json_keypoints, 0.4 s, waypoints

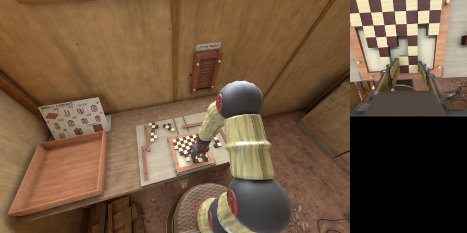R 386 -50 52, 0 -1 -100, 8 -100 1, 54. Base. Camera 52 177 970, 62 -11 -77, -18 -98 0
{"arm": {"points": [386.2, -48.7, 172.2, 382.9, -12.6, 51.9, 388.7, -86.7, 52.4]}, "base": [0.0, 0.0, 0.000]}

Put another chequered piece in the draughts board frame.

{"arm": {"points": [386.1, -48.8, 170.6, 382.2, -5.2, 50.3, 389.1, -94.2, 50.9]}}
